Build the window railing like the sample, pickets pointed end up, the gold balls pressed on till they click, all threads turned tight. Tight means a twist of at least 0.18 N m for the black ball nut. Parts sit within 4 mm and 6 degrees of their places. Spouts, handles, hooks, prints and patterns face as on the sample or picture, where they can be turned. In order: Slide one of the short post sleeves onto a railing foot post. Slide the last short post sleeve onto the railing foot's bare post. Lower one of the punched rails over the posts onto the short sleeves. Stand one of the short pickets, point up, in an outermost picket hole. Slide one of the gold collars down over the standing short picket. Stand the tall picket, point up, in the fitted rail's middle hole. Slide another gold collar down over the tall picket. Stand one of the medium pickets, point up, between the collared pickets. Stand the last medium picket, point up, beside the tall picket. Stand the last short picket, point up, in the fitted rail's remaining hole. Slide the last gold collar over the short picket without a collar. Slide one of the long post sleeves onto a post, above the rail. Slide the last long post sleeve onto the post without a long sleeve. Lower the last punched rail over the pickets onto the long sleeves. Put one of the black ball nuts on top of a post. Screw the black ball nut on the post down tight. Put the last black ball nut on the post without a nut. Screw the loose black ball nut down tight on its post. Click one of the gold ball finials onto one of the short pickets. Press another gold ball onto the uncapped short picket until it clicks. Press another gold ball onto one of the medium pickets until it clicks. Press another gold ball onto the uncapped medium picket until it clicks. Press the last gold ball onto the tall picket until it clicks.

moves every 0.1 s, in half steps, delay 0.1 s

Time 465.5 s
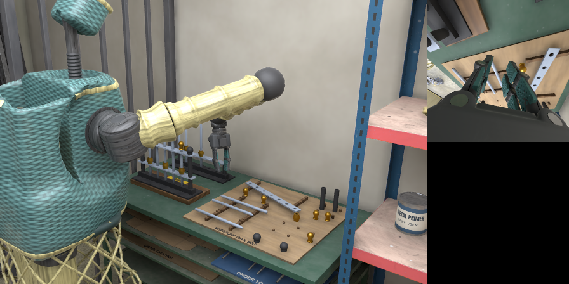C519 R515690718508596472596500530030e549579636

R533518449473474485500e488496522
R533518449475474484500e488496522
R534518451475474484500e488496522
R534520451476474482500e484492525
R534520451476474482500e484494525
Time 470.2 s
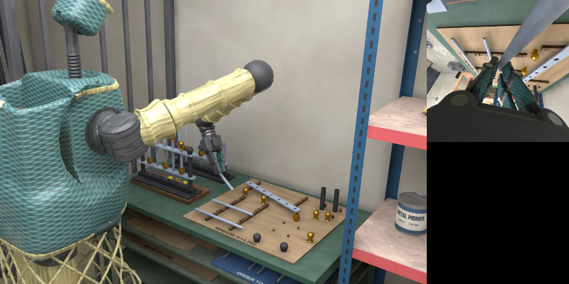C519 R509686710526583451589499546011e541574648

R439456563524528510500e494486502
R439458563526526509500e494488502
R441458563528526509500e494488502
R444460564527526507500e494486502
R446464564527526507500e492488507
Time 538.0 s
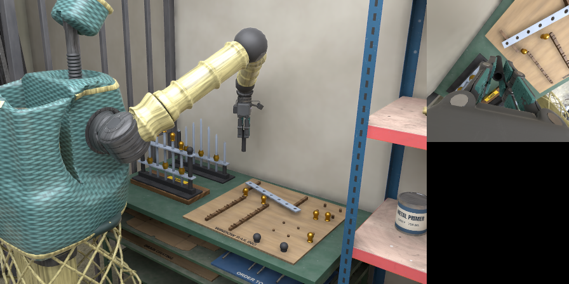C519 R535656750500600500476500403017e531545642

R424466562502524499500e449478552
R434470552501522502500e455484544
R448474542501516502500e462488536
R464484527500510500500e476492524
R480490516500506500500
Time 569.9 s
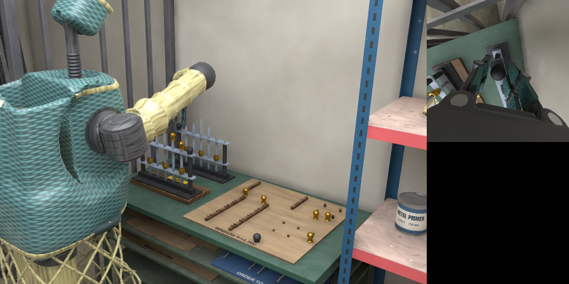C519 R461669812499600501587500548035e492586698

R498500499500398500500
R500500500500396500500
R500498500502396499500e509518502
R498500499502396499500
R499502498500398500500e508516498
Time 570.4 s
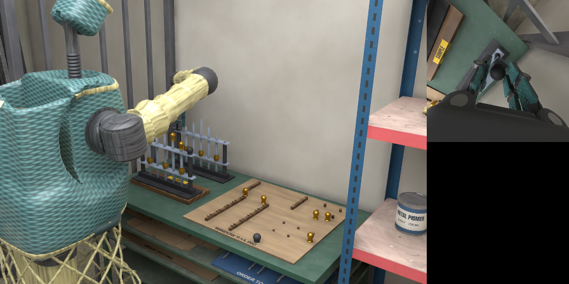C519 R461669812499600501508499600035e494590697

R502498499499398498500
R500500500500396500500e506516498
R498500499500396500500
R500500500502396499500e508514498
R500498500502396499500
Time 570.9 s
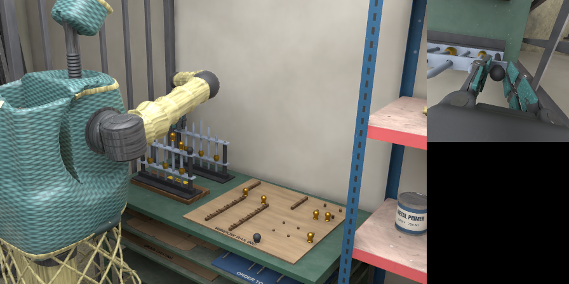C519 R461669812499600501422499562035e496594697

R501500498500398500500e508516498
R500500500500400500500
R500502500500432500500
R498500501500472500500
hold
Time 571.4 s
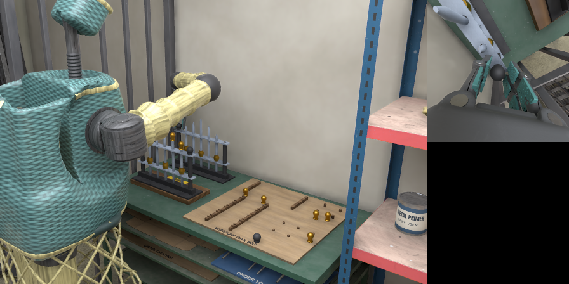C519 R462669811499600501400499498035e497596697

hold
R500498500500504500482
R500500500500512500500
R499500498500546500500
R498500499500584500500
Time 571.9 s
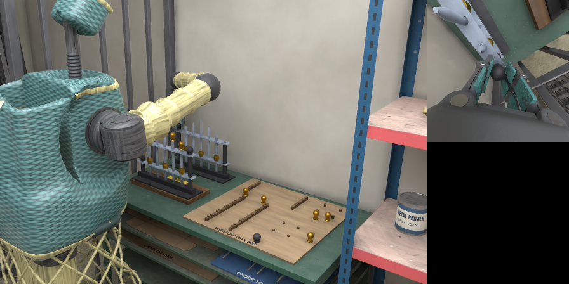C519 R462669812499600501400499506026e496596697

R498500499500602500500
R498500499500606500500e494486502
R499500498498606501500
R499500498498604501500e492488502
R499500498500604500500
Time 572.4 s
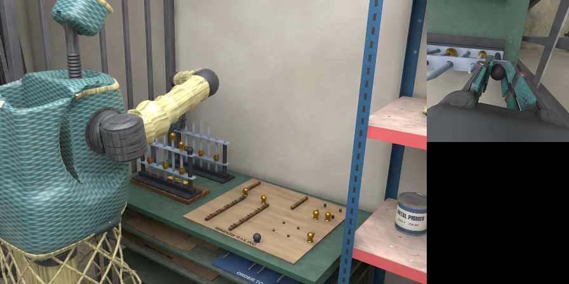C519 R461669812499600501447499585026e495591697

R500500500500606500500e492486502
R500500500498606501500
R500500500498604501500e492488500
R499500498498604501500
R499500498498604501500
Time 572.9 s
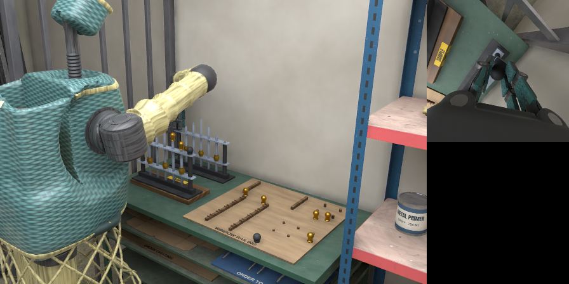C519 R461669812499600501541499591026e493587698

R499500498498604501500e488484501
R499500498498604501500
R499500498498604501500e488484501
R499500498498604501500
R499500498499604502500e488484501
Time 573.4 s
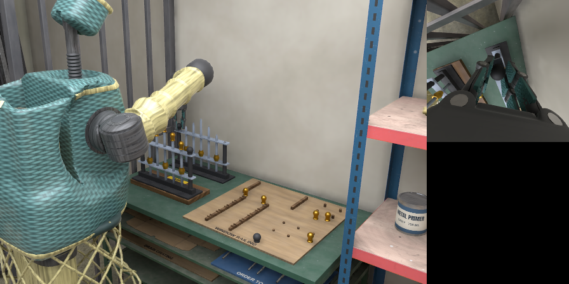C519 R461669812500600501600500506026e488581698

R499500498501604502500
R499500498500604500500e485480500
R499500498500606500500
R499500498501606502500e485478500
R499500498500606500500
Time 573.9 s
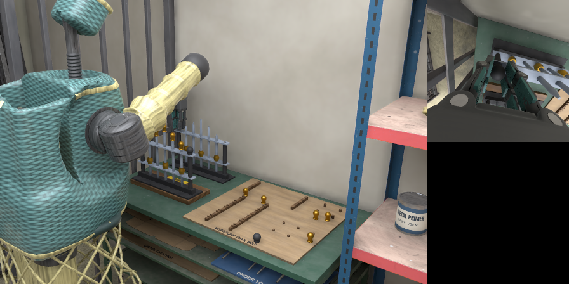C519 R461669812500600501559501420026e484575699

R499500498500608500500e478478502
R499500498500608500500
R499500498500604500500e478480502
R499500498500578500500
R499500498500546500510
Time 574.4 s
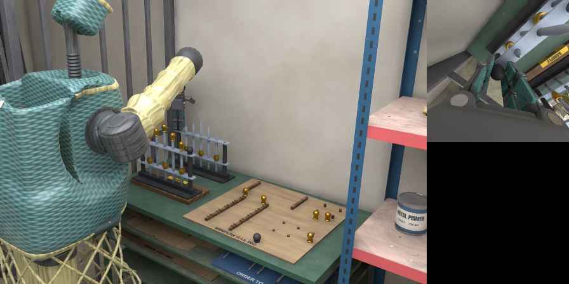C519 R461669812500600501476501403026e479570700

R499500498500520500509
R500498500500496500500
R500498500500454500500
R500498500500416500500e526520497
R502500499500398500500
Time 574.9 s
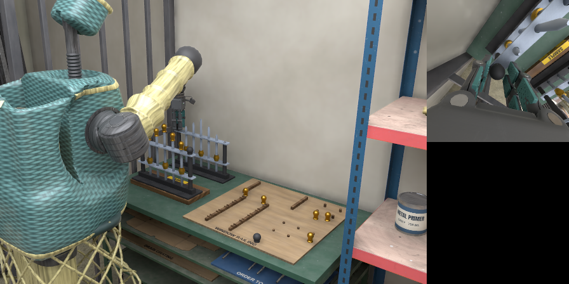C519 R461669812499600501495501400035e480571699

R502500501500396500500
R498500501500396500500e520522498
R498500501500396500500
R500500500500398500500e520524498
R500500500500398500500
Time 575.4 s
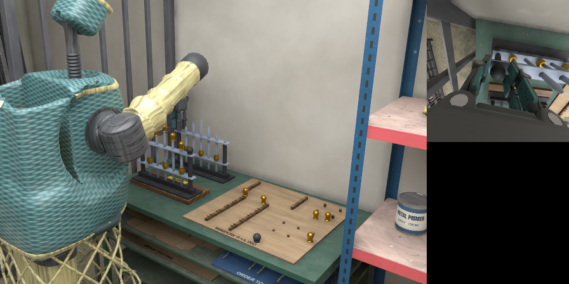C519 R461669812499600501580501441035e486577699

R500502500502396499500e520520496
R500500500502396499500
R498500499500396500500e516522497
R498500501500396500500
R500500500500396500500e512520499
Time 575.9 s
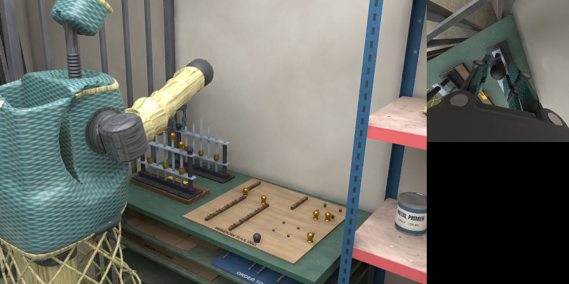C519 R461669812499600501597501525035e489582698

R499500498500398500500
R500500500502398499500e512518499
R500498500502398499500
R498500499500398500500e510520499
R498500499499396498500
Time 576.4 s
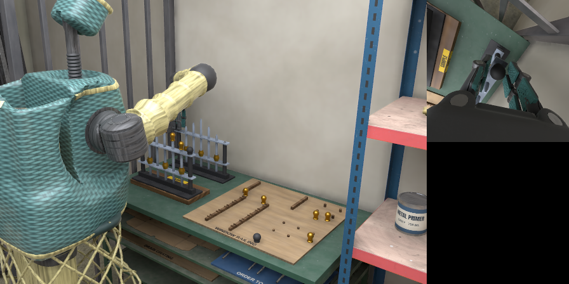C519 R461669812499600501534499594035e492586698

R498500501502396499500e508516500
R499500498500396500500
R501500498500396500500e508518500
R500500500500396500500
R500500500502398499500e508516500
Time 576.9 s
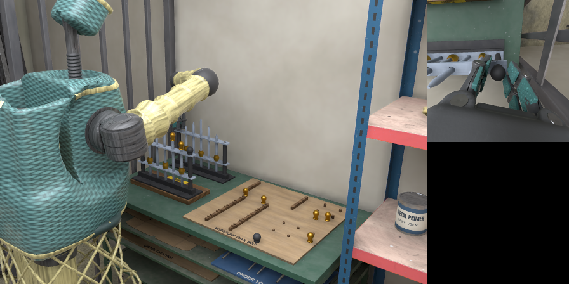C519 R461669811499600501432499574035e495592697

R500500500502398499500
R500500500500396500500e506518498
R500498500500404500500
R500500500500440500500
hold
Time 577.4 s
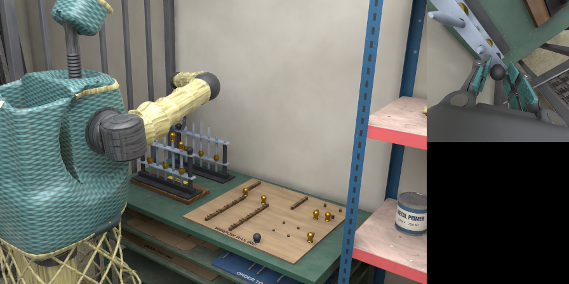C519 R462669811499600501400499499035e496595697

hold
R499500498500500500500
R500500500500500500482
R500500500500502500500
R498500501500512500500
R498500499500548500500
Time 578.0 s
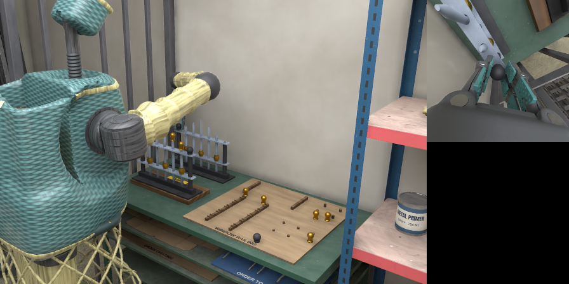C519 R462669811499600501400499499026e496594697

R498500499500584500500
R498500499500600500500
R498500501500604500500e492486502
R498500501500604500500
R500500500500604500500e492486502
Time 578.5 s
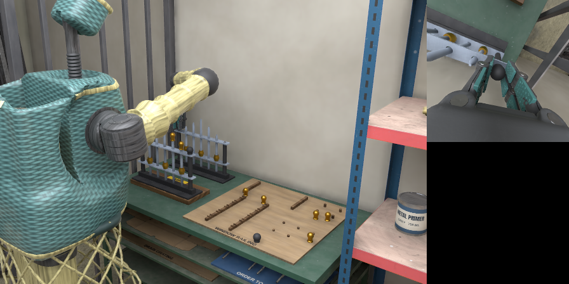C519 R461669812499600501424499565026e494590697

R500500500498606501500
R500500500500604500500e492486502
R500500500500604500500
R500500500500604500500
R500500500500604500500e490482501
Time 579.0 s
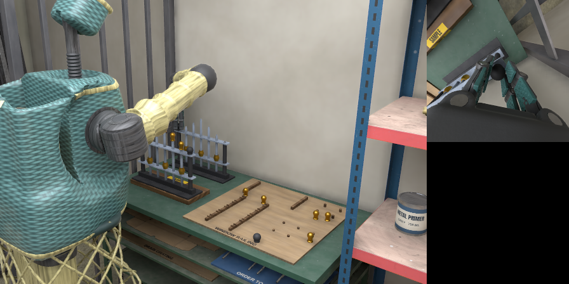C519 R461669812499600501513499599026e492586698

R500500500498604501500
R500500500498604501500e487484499
R499500498500604500500
R499500498500606500500e487482504
R499500498498604501500
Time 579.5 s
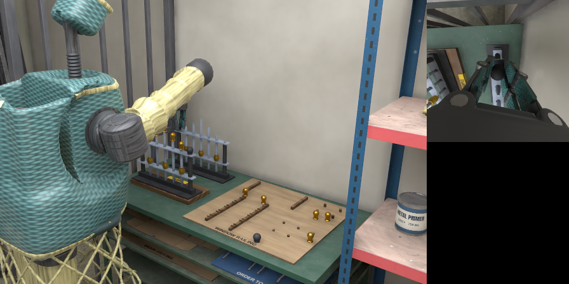C519 R461669812500600501594500535026e488580698

R499500498498604501500
R499500498498604501500e484482501
R499500498500604500500
R499500498500606500500
R499500498500608500500e480480502
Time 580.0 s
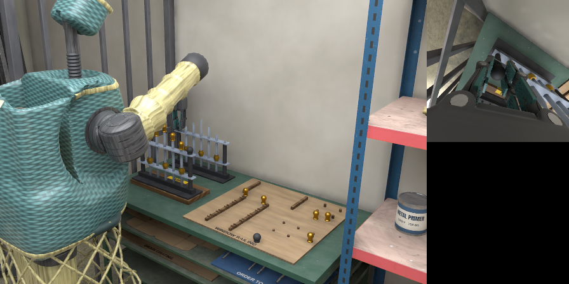C519 R461669812500600501580501440026e482574699

R499500498500610500500
R499500498500610500500
R499498498500608500500e473478501
R499498498500602500500
R499498498500576500500e494492500
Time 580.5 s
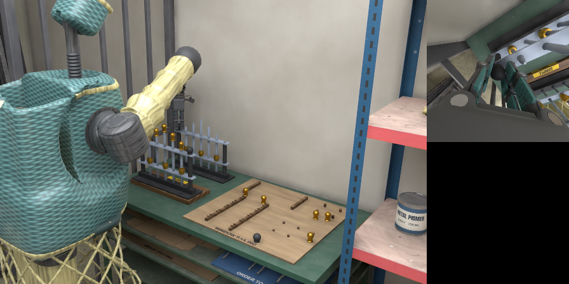C519 R461669812500600501491501400026e475568700

R499498498500544500510e510506499
R499498498500516500509
R499498498500492500500
R498498501500450500500
R498500501500412500500e526520497
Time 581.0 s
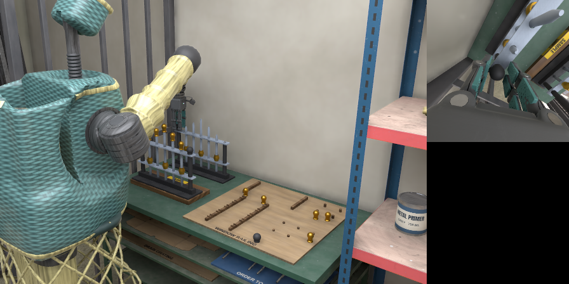C519 R461669811500600501471501404035e477570700

R500500500500398500500
R502502499500398500500
R500500500500396500500e526524497
R498500501500396500500
R501500502500398500500
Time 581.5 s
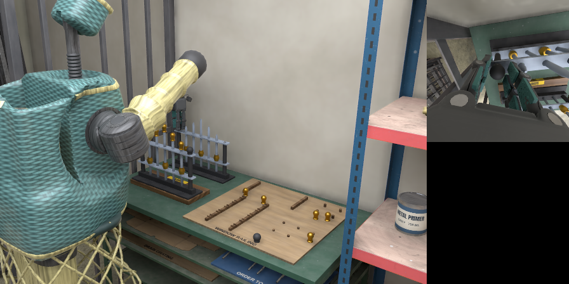C519 R461669812500600501553501415035e483574699

R500500500500398500500e518524499
R499500498500396500500
R500500500500396500500e518522497
R500500500500396500500
R498502501500396500500e513520496
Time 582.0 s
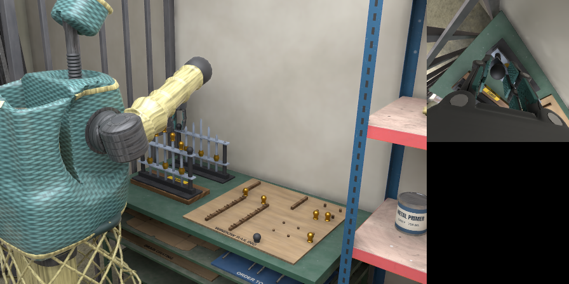C519 R461669812499600501600501507035e489581698

R498500501502396499500
R498500499500398500500e513520496
R499498498500398500500
R500500500500396500500e512520497
R500500500502396499500
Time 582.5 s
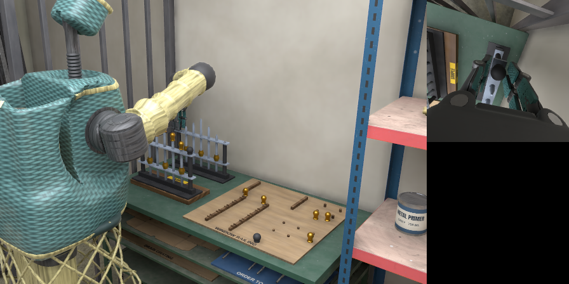C519 R461669812499600501550500587035e492587698

R500500500502398499500e510516499
R498498501500398500500
R498500499500396500500e508520500
R499500498500396500500
R502502499502396499500e510514497
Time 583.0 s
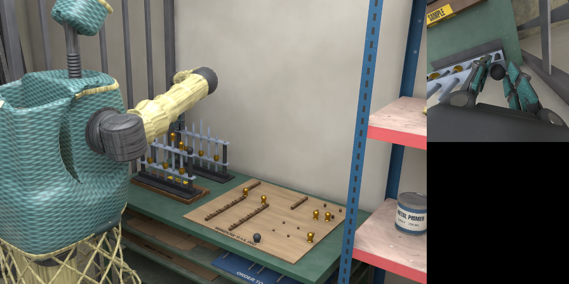C519 R461669811499600501455499589035e494591698

R500500500502398499500
R499500498499398498500e506518498
R500500500499396498500
R500500500500406500500
R500498500500444500500
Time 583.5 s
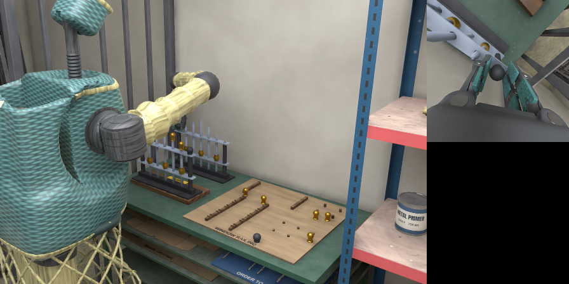C519 R461669811500600501402500522035e496594697

hold
hold
hold
R500500500500502500482
R500498500500512500500e502506499
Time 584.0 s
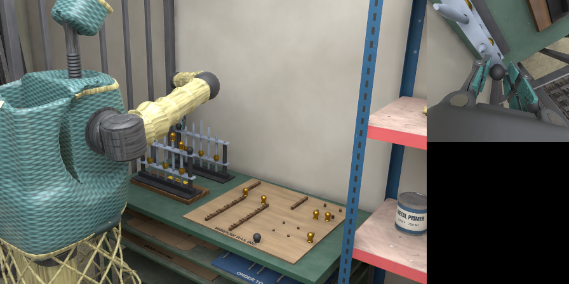C519 R461669811500600501400500497035e496594697

R500498500500548500500
R498498499501584502500
R498498499500600500500
R498498501500604500500
R498498501500604500500
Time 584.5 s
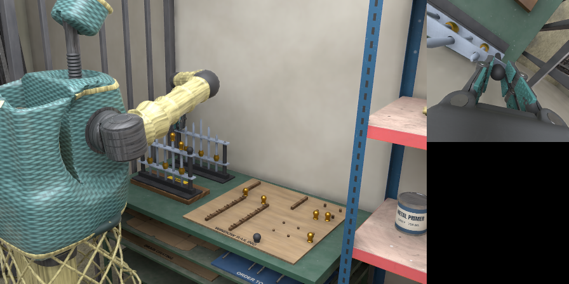C519 R461669812500600501418499557026e494590698

R498498501500604500500e494486500
R500498500500604500500
R500498500500604500500
R500498500500604500500e491480498
R500498500500604500500
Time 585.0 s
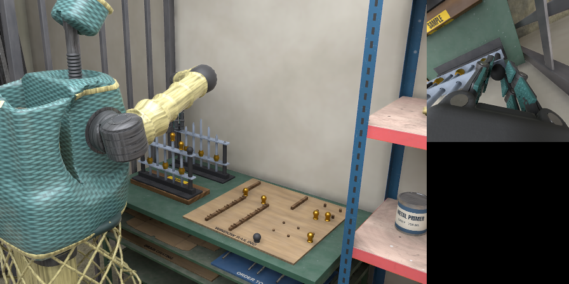C519 R461669812499600501493499600026e492586698

R500498500500604500500e490486503
R500498500500604500500
R499498498500604500500
R499498498498604501500e486482502
R499498498498604501500
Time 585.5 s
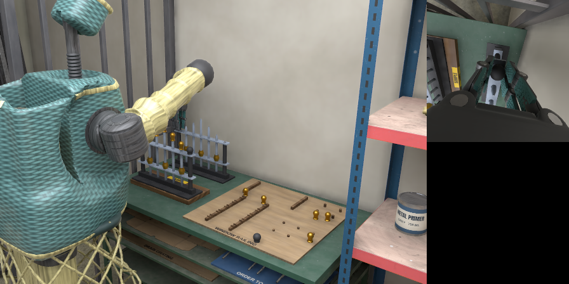C519 R461669812499600501579500561026e489581698

R499498498500604500500e484480503
R499498498500604500500
R499498498500606500500
R499498498500606500500e484480501
R499498498498606501500
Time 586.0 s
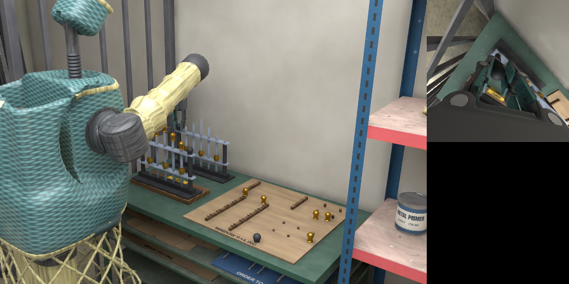C519 R461669812500600501594501467026e484576699

R499498498498608501500
R499498498500608500500e476476503
R499498498500608500500
R499498498500610500500e471476502
R499498498500602500500e476482503
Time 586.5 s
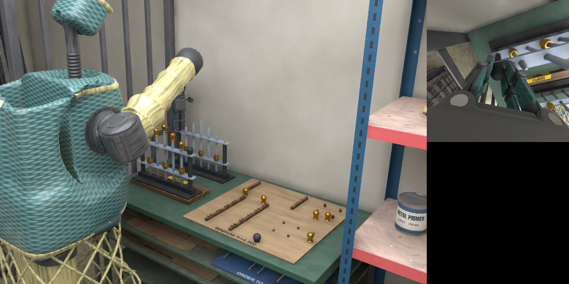C519 R461669812499600501511501401026e477569700

R499498498500574500500e492492500
R498498499500544500510e506504500
R498498499500518500509
R499498498500492500500
R500498500500450500500
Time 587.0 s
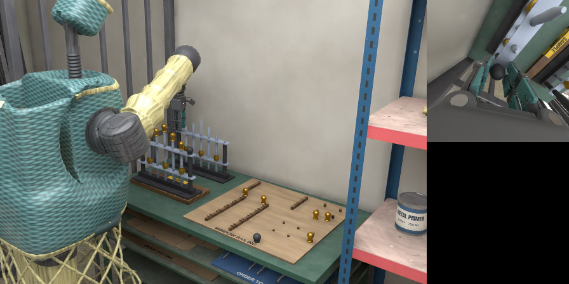C519 R461669812499600501464501407035e476569700

R500500500500412500500e525520499
R502500501500398500500
R502500499500398500500e527524499
R498500501500396500500
R498500501500396500500e520524498
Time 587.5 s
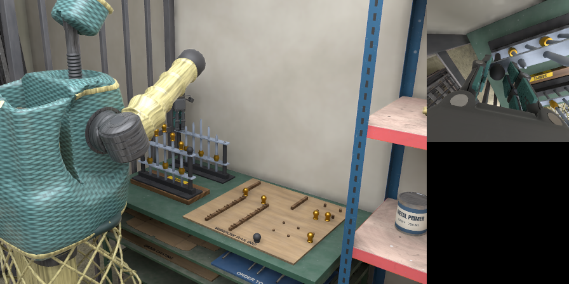C519 R461669812499600501545501411035e483574699

R500500500502398499500
R500500500502398499500e524522495
R498500499500396500500
R500500500499396498500
R500500500500396500500e516522497
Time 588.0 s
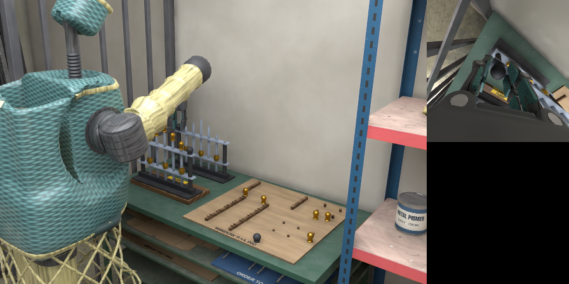C519 R461669812499600501599501487035e488580699

R498500499500396500500
R500500500502398499500e516520497
R498500501500398500500
R500502500500396500500e512522499
R498500501502396499500
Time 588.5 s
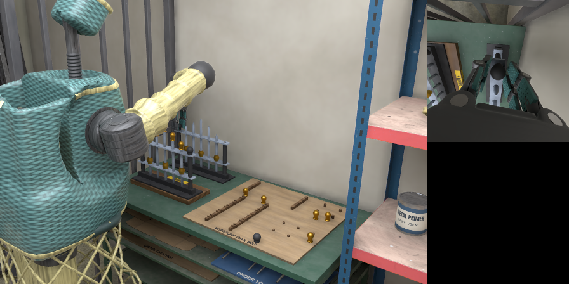C519 R461669812499600501566500575035e491586698

R499500498500396500500e512518497
R499498498500396500500
R500500500502398499500e512516497
R498500499502398499500
R499500498500396500500e506516500
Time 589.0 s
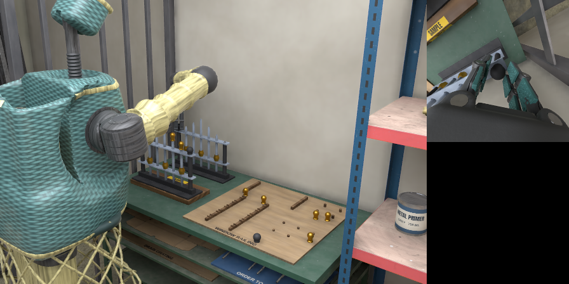C519 R461669812499600501483499599035e494589698

R502498499499396498500
R500500500500398500500e506516498
R498500501500398500500
R502502499502396499500e510516497
R500500500502406499500
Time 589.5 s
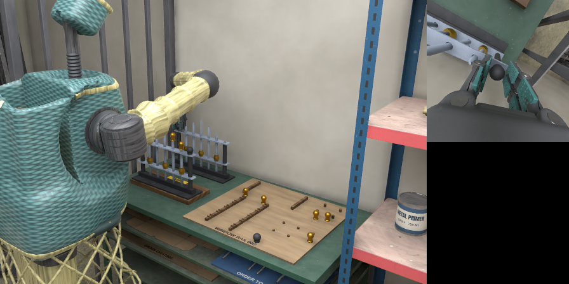C519 R461669812499600501405499532035e496594697

R499500498500444500500
hold
R500498500
hold
hold
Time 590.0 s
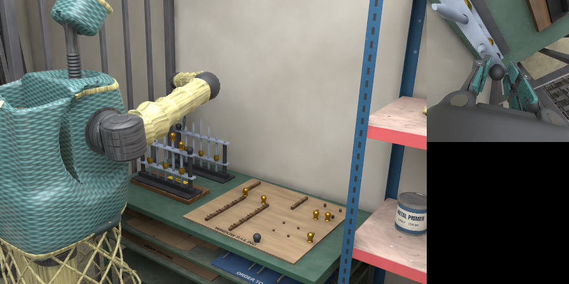C519 R461669811499600501400499497035e496594697

R500500500500500500482
R498500501500502500500
R498500501500512500500e500502500
R498500501500546500500
R498500501500584500500
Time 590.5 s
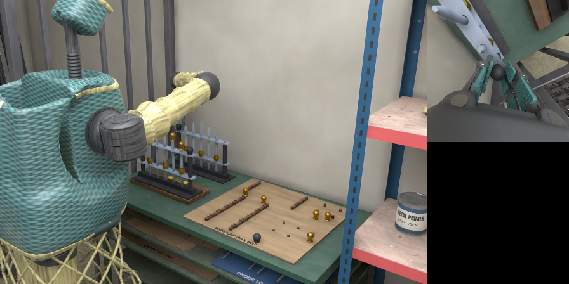C519 R462669811499600501400499501026e496594697

R498500501500602500500
R498500501500604500500
R500500500500604500500e492484502
R500500500498604501500
R500500500498604501500e492488500
